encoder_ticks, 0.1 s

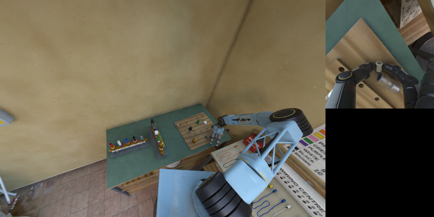R joints 55 77 37 93 -74 37 -140, 651 -321 33, 2 -1 -100, -96 29 -2, 23, tips 0 -25 176, 30 125 157, 0 22 178, -30 124 157. Torso joints 732. Base. Head 3 47. Camera 19 208 1103, 68 4 -73, 5 -100 0
2679,2928,2464,3106,1205,2464,460,23,0,-25,176,30,125,157,0,22,178,-30,124,157,732,0,0,2048,2083,2583

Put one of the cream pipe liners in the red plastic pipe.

2679,2930,2463,3104,1203,2462,461,4,0,-21,176,30,125,156,0,18,178,-30,124,157,732,0,0,2048,2083,2583
